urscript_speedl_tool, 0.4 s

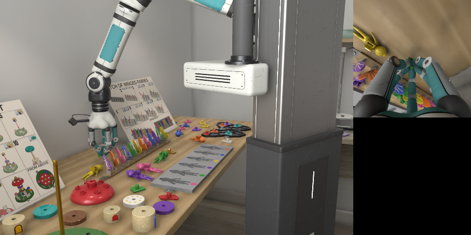R -276 360 1129, -1 100 0, 58 0 82, 9, tips 0 -13 146, 12 -4 146, 7 9 145, -7 10 146, -13 -4 146. Base. Camera 407, 0 21 98, 100 2 0

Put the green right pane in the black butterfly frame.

speedl(in_tool([-0.021, 0.236, -0.120, 0.00, -0.01, 0.06]), a=5)
rq_move(255)
set_thumb([0.000, 0.008, -0.005])
set_index([-0.011, 0.004, -0.007])
set_middle([-0.007, -0.011, -0.010])
set_ring([0.007, -0.010, -0.007])
set_little([0.011, 0.003, -0.009])
set_base([0.000, 0.000, 0.000])
